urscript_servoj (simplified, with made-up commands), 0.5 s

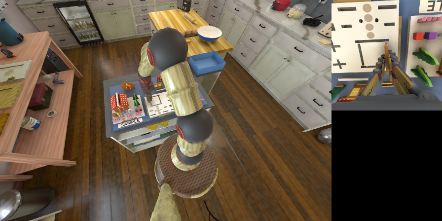R joints 10 12 30 100 1 39 10, 540 -82 73, 0 1 -100, 35 94 1, 6. Torso joints 218. Base. Camera 27 150 832, 39 -31 -87, -62 -79 0
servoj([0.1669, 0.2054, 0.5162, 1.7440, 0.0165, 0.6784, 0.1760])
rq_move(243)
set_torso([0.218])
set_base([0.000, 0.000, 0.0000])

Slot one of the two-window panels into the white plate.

servoj([0.1665, 0.2005, 0.5172, 1.7487, 0.0158, 0.6769, 0.1770])
rq_move(215)
